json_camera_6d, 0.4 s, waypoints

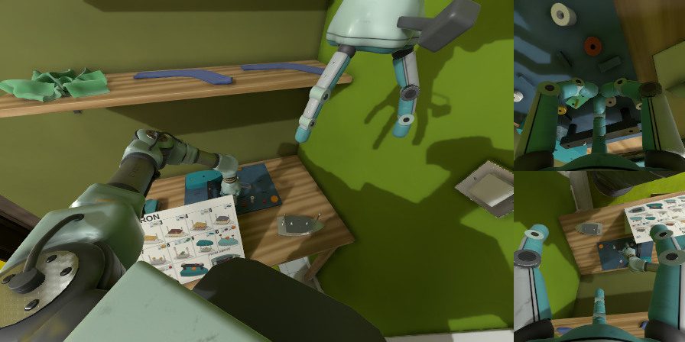R 131 -85 268, 0 72 70, -91 -30 30, 142, tips 0 -82 147, 71 41 147, -71 41 147. L -115 142 848, 0 71 70, 31 66 -68, 6, tips 0 11 133, 10 -5 132, -9 -5 132. Base. Camera 746, 0 -71 -70
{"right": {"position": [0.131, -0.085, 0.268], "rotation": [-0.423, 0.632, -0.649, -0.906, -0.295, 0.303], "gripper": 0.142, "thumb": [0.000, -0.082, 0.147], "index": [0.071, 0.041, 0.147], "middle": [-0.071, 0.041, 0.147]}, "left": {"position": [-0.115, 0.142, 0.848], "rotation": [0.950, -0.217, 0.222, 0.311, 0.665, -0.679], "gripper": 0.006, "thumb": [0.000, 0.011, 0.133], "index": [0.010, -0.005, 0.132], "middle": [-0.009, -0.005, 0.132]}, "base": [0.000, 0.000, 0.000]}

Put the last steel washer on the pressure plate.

{"right": {"position": [0.131, -0.084, 0.267], "rotation": [-0.423, 0.633, -0.648, -0.906, -0.296, 0.302], "gripper": 0.142, "thumb": [0.000, -0.082, 0.147], "index": [0.071, 0.041, 0.147], "middle": [-0.071, 0.041, 0.147]}, "left": {"position": [-0.049, 0.141, 0.805], "rotation": [0.984, 0.126, -0.129, -0.180, 0.687, -0.704], "gripper": 0.000, "thumb": [0.000, 0.007, 0.129], "index": [0.005, -0.003, 0.129], "middle": [-0.004, -0.003, 0.129]}, "base": [0.000, 0.000, 0.001]}
